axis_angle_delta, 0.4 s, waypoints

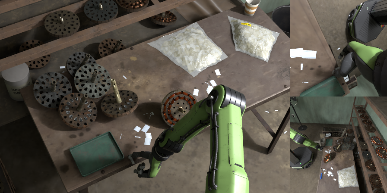R 381 -462 -15, 87 2 -49, -46 37 -81, 31, tips 15 15 124, 15 78 125, 6 44 74, -10 41 66. Camera 177 244 1447, 14 -56 -82, -96 -28 3

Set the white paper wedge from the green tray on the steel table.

position: 0.0 0.0 2.1; gripper: 3.1; thumb: 0.0 0.0 0.0; index: 0.0 0.0 0.0; middle: 0.0 0.0 0.0; ring: 0.0 -0.1 -0.1
